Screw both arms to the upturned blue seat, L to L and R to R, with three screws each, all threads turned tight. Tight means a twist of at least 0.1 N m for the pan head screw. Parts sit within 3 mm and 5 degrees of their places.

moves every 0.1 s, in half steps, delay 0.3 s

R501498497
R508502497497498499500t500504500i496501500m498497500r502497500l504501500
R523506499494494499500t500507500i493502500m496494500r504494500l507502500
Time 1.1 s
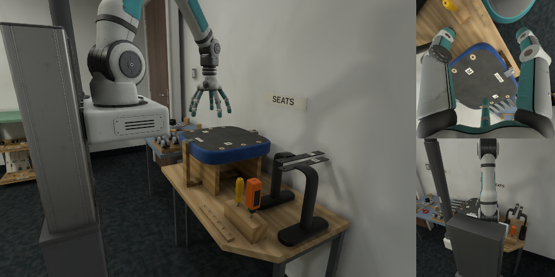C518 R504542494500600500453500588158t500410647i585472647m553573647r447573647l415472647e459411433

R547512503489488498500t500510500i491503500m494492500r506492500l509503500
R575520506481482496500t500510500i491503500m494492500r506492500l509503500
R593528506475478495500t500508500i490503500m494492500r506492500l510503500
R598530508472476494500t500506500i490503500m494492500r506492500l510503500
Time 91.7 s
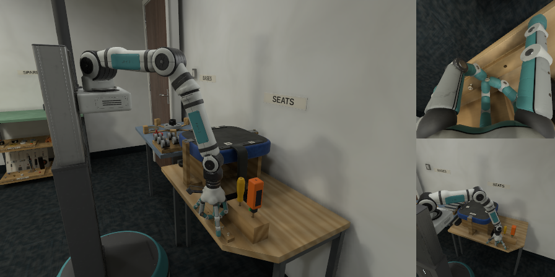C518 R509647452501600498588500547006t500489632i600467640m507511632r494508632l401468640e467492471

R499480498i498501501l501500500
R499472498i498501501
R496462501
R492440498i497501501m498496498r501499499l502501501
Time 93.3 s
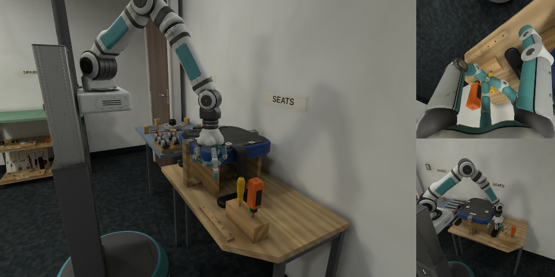C518 R506585453502600496588500547006t500490632i589471645m507510632r495508632l411471645e449440479

R516492628t500503498m498496497
R515500633m498495497
R515502633t500504497m498495496
R514500632r501498499
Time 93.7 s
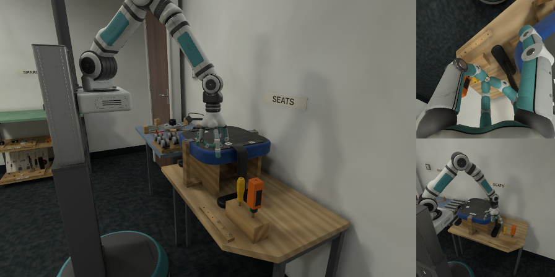C518 R510575475502600496588500547006t500490632i589471645m507510632r495508632l410471645e447433494

R516500631m497495496
R517500632
R517500632
R516500631
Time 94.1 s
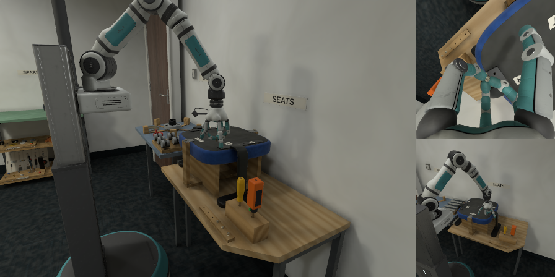C518 R513575500501600496588501547006t500490632i589471645m508510632r495508632l411471645e448433504

R516500631
R517498632
R517500632r500499499
R518500629t500503498m498496497l500500499
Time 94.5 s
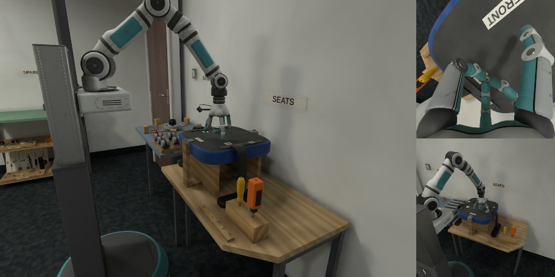C518 R518576532501600496588501547006t500490632i589471645m507510632r495508632l411471645e451438522

R518500629
R516498631t500504497m497495496
R516500631r501499499
R515500626
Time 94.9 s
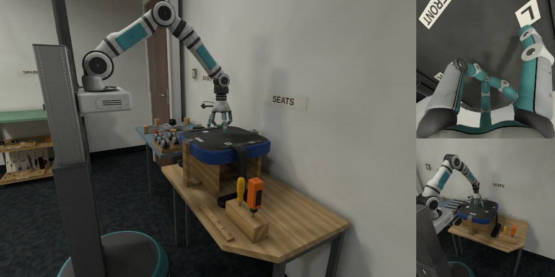C518 R522576561501600496588501547006t500489632i589471645m507510632r494508632l411471645e452445536

R515502619
R513508594
R510518567
R506524539
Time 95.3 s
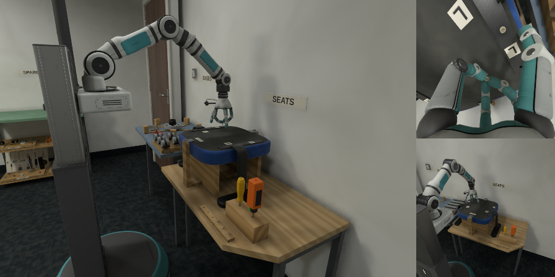C518 R526576586501600496588501547006t500490632i589471645m507510632r494508632l411471645e453454546

R503524519
R499514506
R497502499502500499500
hold
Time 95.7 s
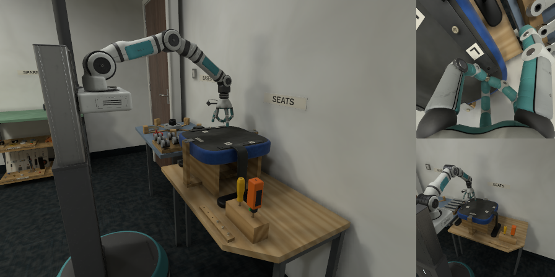C518 R528580602501600496588501547006t500490632i589471645m507510632r494508632l411471645e454466553

hold
hold
hold
R501498494
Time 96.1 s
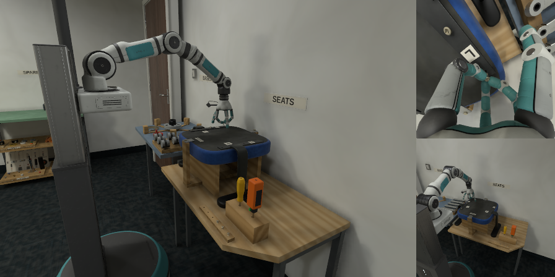C518 R528582603502600497588500547006t500490632i589471645m507510632r494508632l411471645e455468554

hold
R501498494
hold
hold
R498498497
